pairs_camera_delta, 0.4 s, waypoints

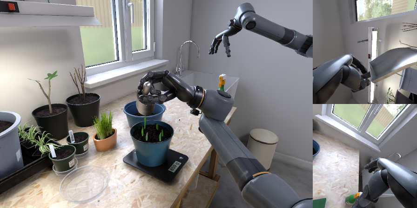R 344 -276 1032, 0 92 40, -52 -34 78, 96, tips 17 -13 122, 29 106 123, 6 107 125, -18 107 121. L -39 -28 539, -92 34 -21, 36 92 -11, 0, tips 17 -38 123, 24 -55 120, 6 -34 76, -14 -61 121. Camera 516, 0 -92 -40

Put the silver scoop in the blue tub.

R: position x=+0 y=+0 z=+0 | L: position x=-32 y=+4 z=+23 rotation rx=+6.0 ry=+10.6 rz=-12.1 thumb thumb_x=+1 thumb_y=-6 thumb_z=-2 index index_x=-1 index_y=+6 index_z=-3 middle middle_x=+0 middle_y=+0 middle_z=+2 ring ring_x=+0 ring_y=+3 ring_z=-1
